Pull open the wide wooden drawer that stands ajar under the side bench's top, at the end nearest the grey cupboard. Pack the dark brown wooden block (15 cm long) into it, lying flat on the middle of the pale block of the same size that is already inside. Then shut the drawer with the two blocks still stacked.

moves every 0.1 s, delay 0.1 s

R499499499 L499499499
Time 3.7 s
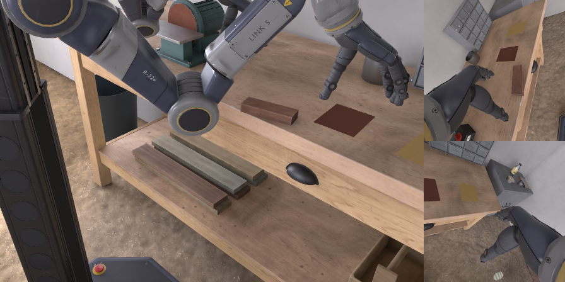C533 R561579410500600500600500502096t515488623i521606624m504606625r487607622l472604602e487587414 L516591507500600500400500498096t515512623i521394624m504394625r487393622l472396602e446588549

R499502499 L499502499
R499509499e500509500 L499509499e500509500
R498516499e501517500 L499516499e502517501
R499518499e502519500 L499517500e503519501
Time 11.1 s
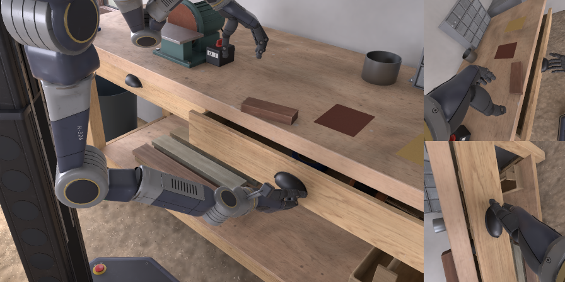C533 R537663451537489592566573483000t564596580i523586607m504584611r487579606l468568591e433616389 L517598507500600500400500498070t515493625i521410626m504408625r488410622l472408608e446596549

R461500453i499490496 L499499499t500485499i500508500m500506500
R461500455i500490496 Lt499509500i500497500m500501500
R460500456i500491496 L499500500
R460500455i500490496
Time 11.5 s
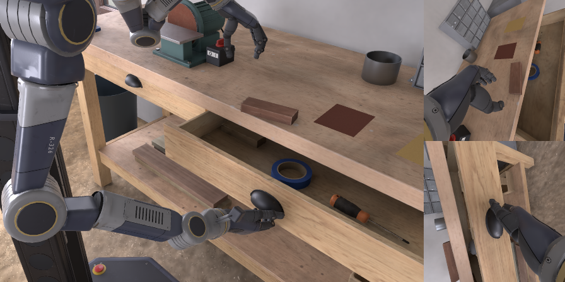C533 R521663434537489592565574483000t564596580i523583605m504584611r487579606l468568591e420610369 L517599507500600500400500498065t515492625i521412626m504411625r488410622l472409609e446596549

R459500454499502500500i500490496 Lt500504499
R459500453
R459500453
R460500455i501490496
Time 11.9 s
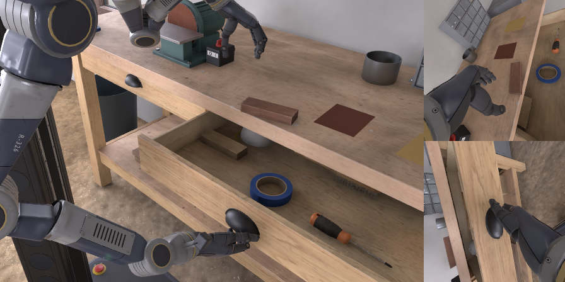C533 R504663416537488592565574483000t564596580i523582605m504584611r487579606l468568591e407603363 L517598507500600500400500498070t515495624i521411626m504411625r488410622l472409609e446596549

R463500459
R468499464
R480499476
hold
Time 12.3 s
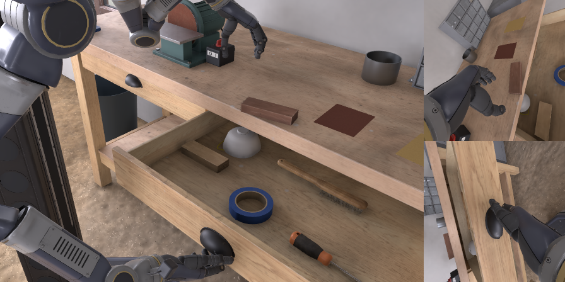C533 R492664403538489592565574482000t564596580i523579604m504584611r487579606l468568591e399597361 L516598507500600500400500498070t515496624i521411626m504411625r488410622l472409609e446596549

hold
hold
Ri500494498
Ri500495499
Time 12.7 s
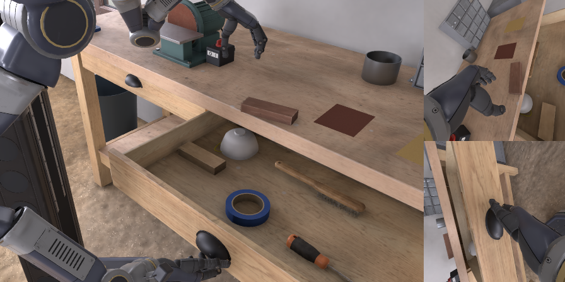C533 R492664403538489592565574482000t564596580i523578604m504584611r487579606l468568591e399597361 L517598507500600500400500498070t515496624i521411626m504411625r488410622l472409609e446596549

L497498500
hold
Ri500496499
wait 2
Ri500496499 L501503497501511499500
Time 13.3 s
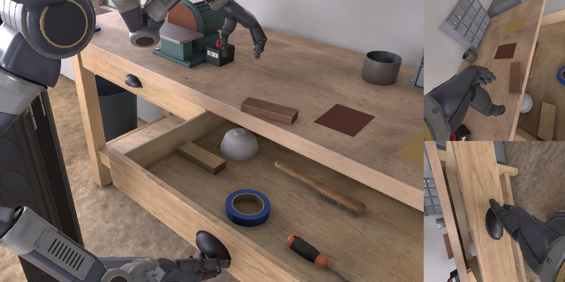C533 R492664403538489592565574482000t564596580i523579604m504584611r487579606l468568591e399597361 L516598507500600500400500500070t515496624i521411626m504411625r488410622l472409609e446596549

Ri500497499 L503507495501522498500
L504509496501526498500
L505509496501527498500
Ri501497500 L506510495501528498500
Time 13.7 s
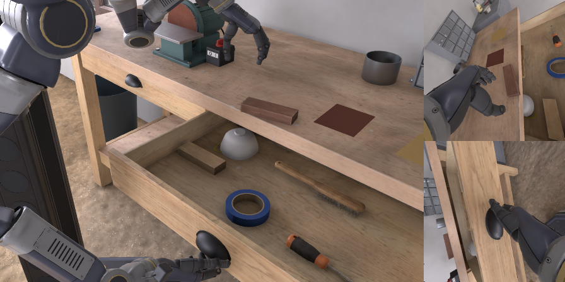C533 R492664403538489592565574482000t564596580i523579604m504584611r487579606l468568591e399597361 L519603505503600501408502540070t515496624i521411626m504411625r488410622l472409609e441596549

L506510495501528498500e498494506
Ri501497499 L505509496501527497500e501492508
L505509496501527497500e506493507
Ri500497499 L505509495501528498500
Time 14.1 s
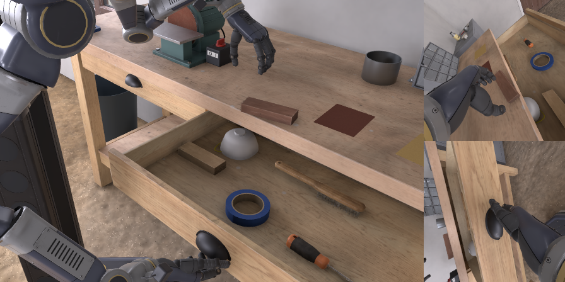C533 R492664403538489592565574482000t564596580i523580605m504584611r487579606l468568591e399597361 L522607503506600501433504574070t515496624i521411626m504411625r488410622l472409609e441593552

Ri500498499 L505509495501528498500
L505509496501528498500
Ri501498499 L505510496501528498500
L506510495501528497500
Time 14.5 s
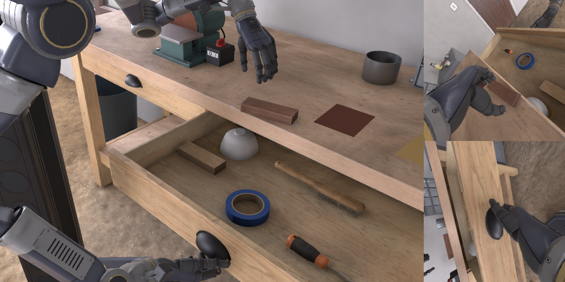C533 R492664403538489592565574482000t564596580i523580605m504584611r487579606l468568591e399597361 L525612501509600499471504596070t515496624i521411626m504411625r488410622l472409609e449590554

L506509495501528497500
L505509496502527498500
L505509495502527498500e527487500
L506509495501528498500e528486498
